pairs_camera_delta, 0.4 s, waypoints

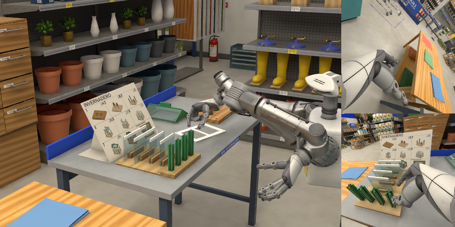R 109 51 2045, -35 90 -28, -84 -16 52, 20, tips 14 25 134, 16 76 136, 7 47 80, -11 44 71. L 308 225 1536, -90 26 35, 7 -70 71, 104, tips 9 10 133, 25 -112 135, 6 -113 135, -11 -113 131. Base. Camera 865, -1 -95 -32

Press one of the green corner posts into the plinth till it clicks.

R: position x=-12 y=+32 z=-10 rotation rx=+0.0 ry=-0.4 rz=-0.2 grip=-5 thumb thumb_x=+0 thumb_y=+6 thumb_z=-1 index index_x=+1 index_y=-7 index_z=-1 middle middle_x=+0 middle_y=+0 middle_z=+0 ring ring_x=+0 ring_y=+0 ring_z=+0 | L: position x=+0 y=+0 z=+0 rotation rx=-0.1 ry=+0.0 rz=+0.0 | base forward=+0 left=+0 turn_left=+0.0
